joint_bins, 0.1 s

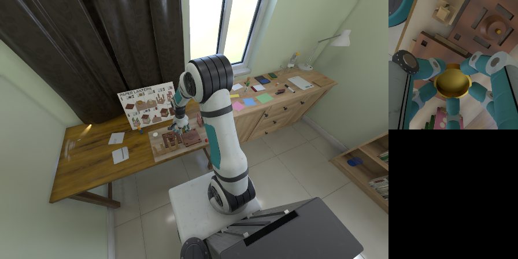R joints -4 30 112 1 38 26, 547 39 887, 0 1 -100, 92 -39 -1, 40, tips 0 -28 146, 26 -9 145, 16 22 145, -17 23 145, -27 -9 145. Torso joints 683. Base. Head -22 53. Camera 11 160 1621, 56 -22 -80, -37 -93 0

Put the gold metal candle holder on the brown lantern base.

135 132 130 127 122 120 40 128 128 128 128 128 128 128 128 128 127 129 128 128 128 128 128 128 128 128 128 128
